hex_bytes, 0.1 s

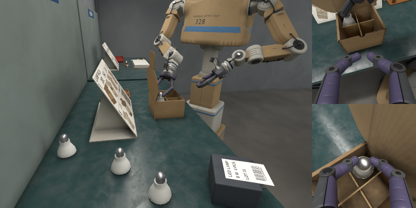R 32 303 857, -33 68 -66, -89 0 45, 18, tips 0 -18 145, 0 17 146. L 241 272 920, -79 62 -2, 3 7 100, 11, tips 0 14 146, 0 -13 146. Base. Camera 422, 1 39 92, 100 -2 0

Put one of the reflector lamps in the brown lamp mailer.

7AD7FE856800800800F94800800800800800800800800800800800800E9E800800800800800800800800800
